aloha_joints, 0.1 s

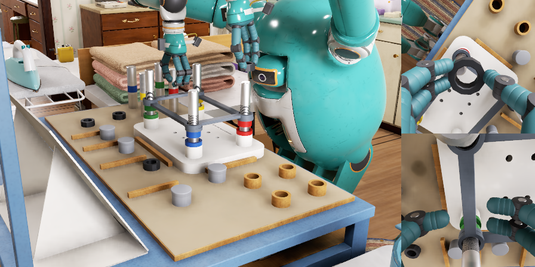R joints 112 63 -71 124 104 -91 -4, 383 -115 151, 1 -1 -100, 0 100 -1, 36, tips 0 -27 129, 12 26 131, -12 26 131. L joints 139 67 -83 123 -50 96 119, 317 137 257, -11 15 -98, 82 57 -1, 33, tips 0 25 145, 12 -24 146, -12 -26 146. Torso joints 427. Base. Camera 1012 1100 516, -47 -81 -35, -86 51 0
[2.432, 1.168, -1.450, 2.141, -0.870, 1.681, 2.077, 0.26, 0.000, 0.025, 0.145, 0.012, -0.024, 0.146, -0.012, -0.026, 0.146, 1.962, 1.103, -1.241, 2.165, 1.820, -1.580, -0.063, 0.29, 0.000, -0.027, 0.129, 0.012, 0.026, 0.131, -0.012, 0.026, 0.131, 0.427, 0.000, 0.000, 0.000]

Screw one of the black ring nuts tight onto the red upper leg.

[2.423, 1.142, -1.475, 2.156, -0.867, 1.634, 2.202, 0.14, 0.000, 0.010, 0.140, 0.012, -0.013, 0.143, -0.012, -0.013, 0.143, 1.958, 1.101, -1.244, 2.162, 1.817, -1.577, -0.064, 0.29, 0.000, -0.028, 0.130, 0.012, 0.026, 0.131, -0.012, 0.026, 0.131, 0.428, 0.000, 0.000, 0.000]
